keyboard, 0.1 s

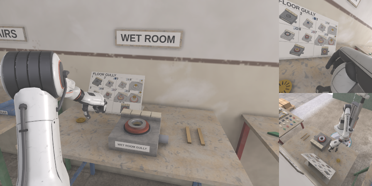R -251 457 863, -2 96 29, 79 -16 59, 41, tips 21 22 175, 21 106 167, 9 62 105, -14 57 94, -30 55 84. Base. Camera 548, 1 35 94, 100 -3 0

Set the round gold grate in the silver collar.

> a19 f6 w10 k3 l1 x2
